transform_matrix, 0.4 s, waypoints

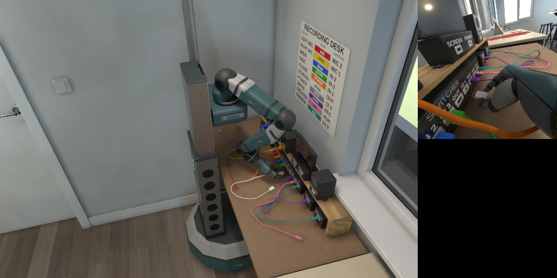R 269 -204 34, 79 -11 -60, -14 -99 0, 8, tips 16 31 124, 16 62 125, 6 45 62. Base. Camera -246 -1338 1219, 11 79 -60, 97 -21 -9
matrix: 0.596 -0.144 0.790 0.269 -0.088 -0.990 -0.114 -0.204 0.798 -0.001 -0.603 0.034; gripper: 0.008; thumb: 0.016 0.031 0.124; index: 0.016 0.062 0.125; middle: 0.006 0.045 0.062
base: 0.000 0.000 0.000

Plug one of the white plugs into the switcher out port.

matrix: 0.635 -0.051 0.771 0.284 -0.036 -0.999 -0.036 -0.187 0.772 -0.005 -0.636 0.041; gripper: 0.000; thumb: 0.016 0.038 0.122; index: 0.017 0.055 0.123
